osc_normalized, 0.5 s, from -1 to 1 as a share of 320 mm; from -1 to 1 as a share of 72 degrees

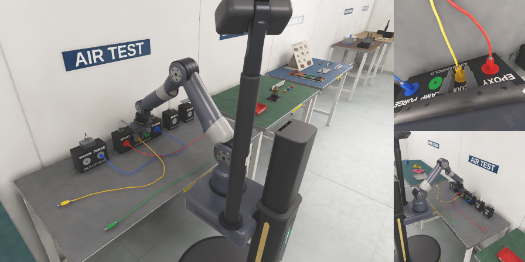R 627 33 64, 31 0 -95, 1 100 1, 26. Base. Camera -366 724 800, 56 -66 -50, -75 -66 3

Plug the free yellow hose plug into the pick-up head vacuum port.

[-0.011, 0.002, 0.029, 0.000, 0.000, 0.000, 0.41, 0.000, 0.000, 0.000]
